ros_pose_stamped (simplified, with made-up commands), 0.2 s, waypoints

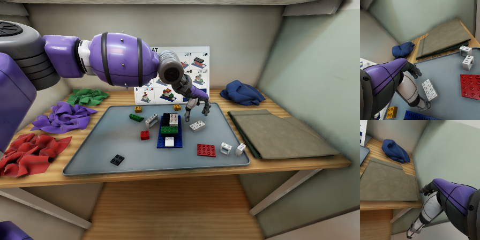R 513 -335 166, 0 0 -100, 99 -14 0, 96, tips 15 -12 123, 21 106 124, 4 106 125, -13 107 122. L 590 103 76, -1 0 -100, -80 61 1, 72, tips 15 -4 124, 24 -90 125, 7 -90 125, -10 -40 66. Base. Head 21 39. Camera 204 30 369, 72 27 -63, 35 -94 0
right_pose: {position: {x: 0.5131, y: -0.3353, z: 0.1655}, orientation: {x: -0.754, y: -0.657, z: -0.001, w: 0.000}}
right_gripper: {position: 0.0960}
right_thumb: {thumb_x: 0.0149, thumb_y: -0.0121, thumb_z: 0.1231}
right_index: {index_x: 0.0211, index_y: 0.1057, index_z: 0.1242}
right_middle: {middle_x: 0.0040, middle_y: 0.1063, middle_z: 0.1253}
right_ring: {ring_x: -0.0125, ring_y: 0.1067, ring_z: 0.1216}
left_pose: {position: {x: 0.5897, y: 0.1034, z: 0.0759}, orientation: {x: 0.444, y: -0.896, z: -0.002, w: 0.004}}
left_gripper: {position: 0.0717}
left_thumb: {thumb_x: 0.0147, thumb_y: -0.0036, thumb_z: 0.1243}
left_index: {index_x: 0.0239, index_y: -0.0903, index_z: 0.1253}
left_middle: {middle_x: 0.0069, middle_y: -0.0903, middle_z: 0.1248}
left_ring: {ring_x: -0.0099, ring_y: -0.0402, ring_z: 0.0657}
base: {forward: 0.0000, left: 0.0000, turn_left: 0.000}
head: {pan: 0.360, tilt: 0.688}

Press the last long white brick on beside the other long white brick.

right_pose: {position: {x: 0.5131, y: -0.3350, z: 0.1654}, orientation: {x: -0.754, y: -0.657, z: -0.001, w: 0.000}}
left_pose: {position: {x: 0.5930, y: 0.0966, z: 0.0543}, orientation: {x: 0.462, y: -0.887, z: -0.001, w: -0.001}}
left_gripper: {position: 0.0715}
left_thumb: {thumb_x: 0.0148, thumb_y: -0.0045, thumb_z: 0.1243}
left_index: {index_x: 0.0238, index_y: -0.0897, index_z: 0.1253}
left_middle: {middle_x: 0.0068, middle_y: -0.0897, middle_z: 0.1250}
left_ring: {ring_x: -0.0099, ring_y: -0.0402, ring_z: 0.0662}
